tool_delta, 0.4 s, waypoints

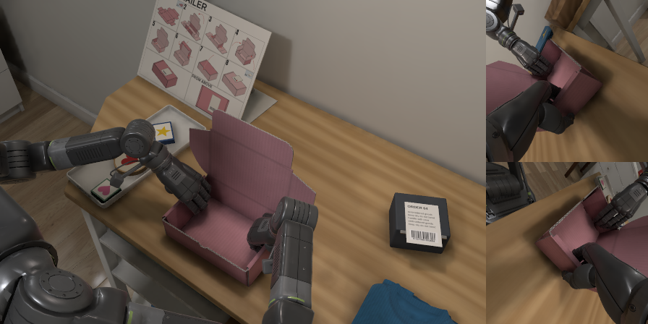R 60 1024 652, 32 95 8, -83 24 50, 4, tips 15 47 122, 20 67 124, 3 65 123, -13 63 121, -28 66 109. L -137 1022 794, 21 96 20, -73 1 68, 14, tips 16 -36 122, 21 -66 125, 4 -63 125, -13 -62 122, -28 -64 109. Base. Camera 1047, -1 74 68, 100 1 0

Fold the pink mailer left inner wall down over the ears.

R496506499490495497496t502526485i500485496m501488495r500498500l500500500 L496508502501501501487t502484494i500511497m501508498r500501500l501502500 B500500500
